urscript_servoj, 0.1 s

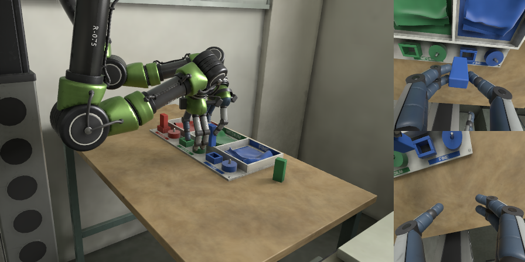R joints 2 -19 130 40 -101 110, 341 -159 137, 0 0 -100, -17 -99 0, 60, tips 0 -39 145, 12 38 147, -12 38 146. L joints -27 19 84 40 -92 127, 480 -75 119, -21 0 -98, 0 -100 0, 27, tips 0 21 145, 12 -22 146, -12 -23 147. Torso joints 696. Base. Camera -203 -893 513, 56 75 -35, 81 -59 4
servoj([0.0309, -0.3298, 2.2745, 0.7058, -1.7687, 1.9146]) # right
rq_move(134) # right
set_thumb([0.000, -0.039, 0.145]) # right
set_index([0.012, 0.038, 0.147]) # right
set_middle([-0.012, 0.038, 0.146]) # right
servoj([-0.4679, 0.3298, 1.4742, 0.7027, -1.6007, 2.2140]) # left
rq_move(201) # left
set_thumb([0.000, 0.021, 0.145]) # left
set_index([0.012, -0.022, 0.146]) # left
set_middle([-0.012, -0.023, 0.147]) # left
set_torso([0.696])
set_base([0.000, 0.000, 0.0000])

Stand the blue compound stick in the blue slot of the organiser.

servoj([0.0318, -0.3296, 2.2741, 0.7061, -1.7691, 1.9139]) # right
rq_move(133) # right
set_middle([-0.012, 0.039, 0.147]) # right
servoj([-0.5075, 0.3575, 1.4286, 0.6761, -1.5646, 2.2520]) # left
rq_move(231) # left
set_thumb([0.000, 0.007, 0.140]) # left
set_index([0.012, -0.011, 0.143]) # left
set_middle([-0.012, -0.010, 0.143]) # left
set_base([0.000, 0.000, -0.0001])
